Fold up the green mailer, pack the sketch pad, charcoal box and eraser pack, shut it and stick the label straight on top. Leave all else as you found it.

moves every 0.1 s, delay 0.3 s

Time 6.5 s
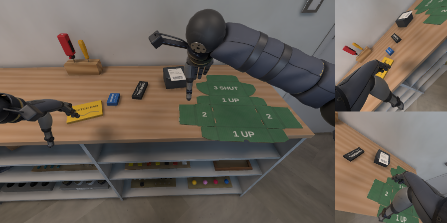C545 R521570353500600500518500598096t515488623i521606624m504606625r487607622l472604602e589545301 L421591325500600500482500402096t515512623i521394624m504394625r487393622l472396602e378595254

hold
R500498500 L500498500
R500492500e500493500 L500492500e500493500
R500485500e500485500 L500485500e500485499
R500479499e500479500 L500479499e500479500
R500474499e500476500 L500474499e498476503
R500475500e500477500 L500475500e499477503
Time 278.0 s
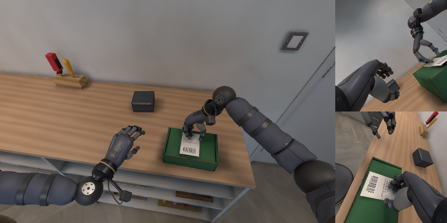C545 R531629344515597480412522542030t515524625i521569626m504569625r487569622l472572609e595593286 L475619333535561571473579445050t515486625i521421626m504420626r488420622l473419609e378580277

R499489489 L501500502
R496493481
R496500479m501491497
R497506483m501487496
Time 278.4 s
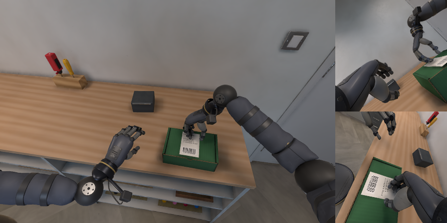C545 R531626342516597479412523541036t515524625i521569626m503581629r488569622l472572609e596592285 L475620332534562571473579444050t515486625i521421626m504420626r488420622l473419609e377580277

R499511491m501488496
R500514498
R499503498
R499489494r500501500
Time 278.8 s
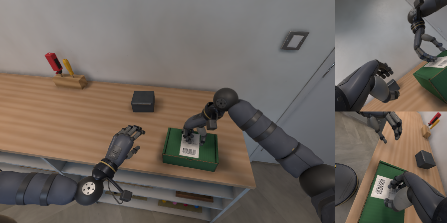C545 R530627335516596479412524541032t515524625i521569626m504573626r488569622l472572609e598595283 L475619333534561571473579445050t515486625i521421626m504420626r488420622l473419609e377580277

R498487486
R497493479
R496502480
R497507486
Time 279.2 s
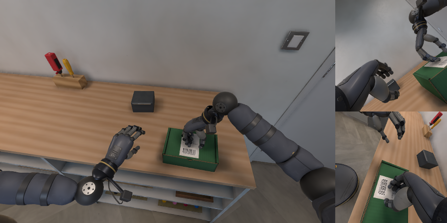C545 R530626333516596479412524541030t515524625i521569626m504569625r488570622l472572609e599594282 L475619333534562571473579445050t515486625i521421626m504420626r488420622l473419609e377580277

R499512492
R500515497
R500511499
R501505500
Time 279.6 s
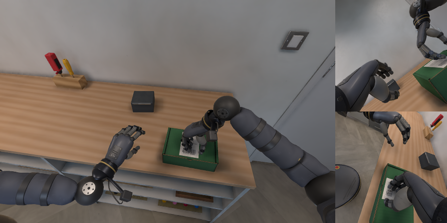C545 R528627325516596479412524541030t515524625i521569626m504569625r488570622l472572609e601597279 L475619333534562571473579445050t515486625i521421626m504420626r488420622l473419609e377580277

R503493500i500502500
R506478500m500503502r499502501
R519471500502502501500
R536473499505505503500
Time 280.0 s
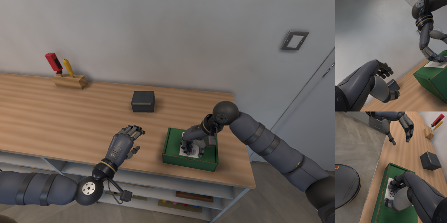C545 R528629325516597479412523541029t515524625i521568626m504568624r488569621l472572609e601597278 L475619333534561571473579445050t515486625i521421626m504420626r488420622l473419609e378580277

R548478498507508504500m500499500
R554481498508509505500m500499499e541487464
R555482498508509505500
R554482498508509505500
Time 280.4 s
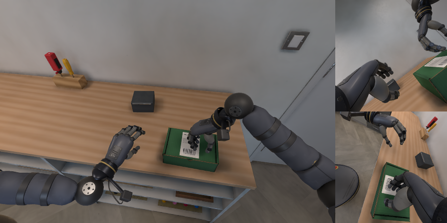C545 R539618325512598483414519547031t515524625i521570626m504570626r487570622l472572609e612593272 L476620333534562571473579445050t515486625i521421626m504420626r488420622l473419609e378580277

R554482498508509505500
R553482498507509504500
R536488498505506503500
R514495500
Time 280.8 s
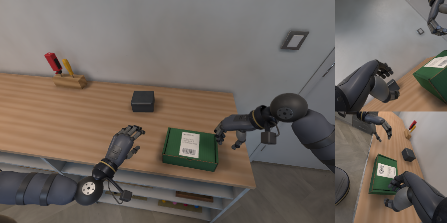C545 R561611325503600494420506560030t515524625i521570626m504569625r487570622l472572609e627586253 L475619333534562571473579445050t515486625i521421626m504420626r488420622l473419609e377580277

R501500501
hold
hold
hold
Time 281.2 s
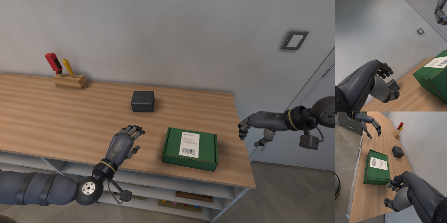C545 R574606325499600501424499565030t515524625i521570626m504569625r487570622l472572609e631583246 L475619333534562571473579445050t515486625i521421626m504420626r488420622l473419609e377580277

R501500499
R500501499
hold
R500500500
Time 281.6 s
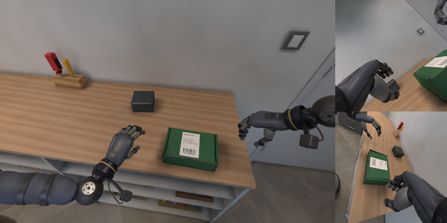C545 R574606325500600500424499565030t515524625i521570626m504569625r487570622l472572609e632583246 L475619333534562571473579445050t515486625i521421626m504420626r488420622l473419609e377580277

hold
hold
hold
hold
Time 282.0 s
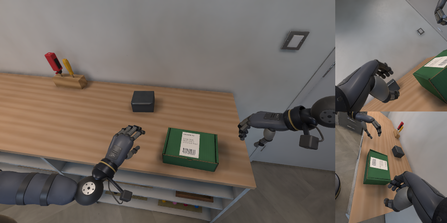C545 R574607324500600500424500565030t515524625i521570626m504569625r487570622l472572609e632583246 L475619333534562571473579445050t515486625i521421626m504420626r488420622l473419609e377580277

hold
hold
hold
hold
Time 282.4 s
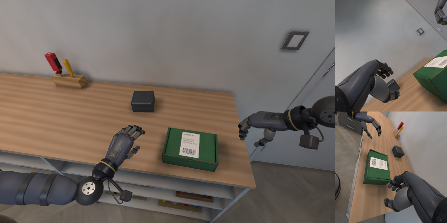C545 R574607324500600500424500565030t515524625i521570626m504569625r487570622l472572609e632583246 L475619333534562571473579445050t515486625i521421626m504420626r488420622l473419609e377580277

hold
hold
hold
hold
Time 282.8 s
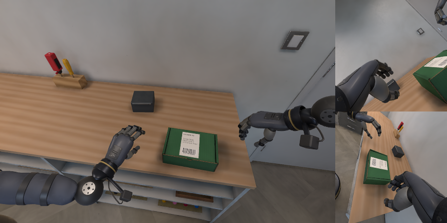C545 R574607324500600500424500565030t515524625i521570626m504569625r487570622l472572609e632583246 L475619333534562571473579445050t515486625i521421626m504420626r488420622l473419609e377580277

done
